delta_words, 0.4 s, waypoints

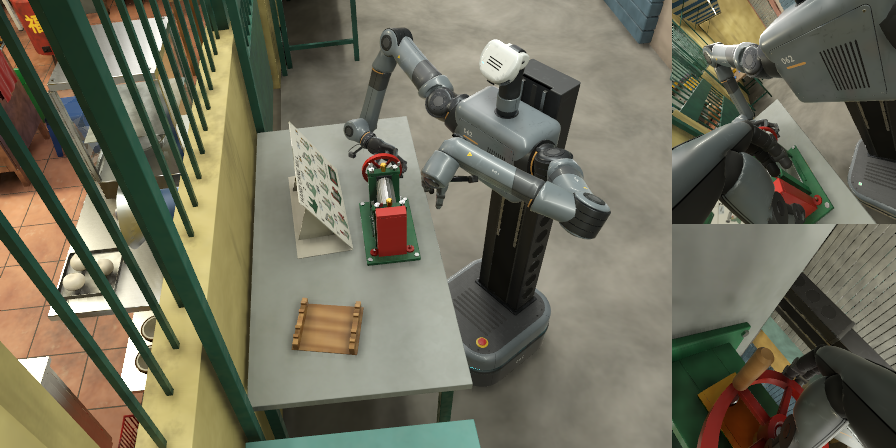R 59 1406 1558, 8 -1 -100, 95 30 7, 78, tips 15 0 125, 28 94 127, 6 94 125, -14 43 56. L 179 1191 1197, 0 100 0, 2 0 -100, 42, tips 17 -17 123, 26 -76 125, 6 -77 124, -13 -40 67. Base. Camera 1547, -7 73 68, 100 9 0

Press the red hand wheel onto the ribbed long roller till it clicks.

R up 1 away 5 tipaway 0 close 15t505556491i498475501m500470494r500500500 L near 2 tipaway 0t500500500i500500500m500500500r500500500 B500500501
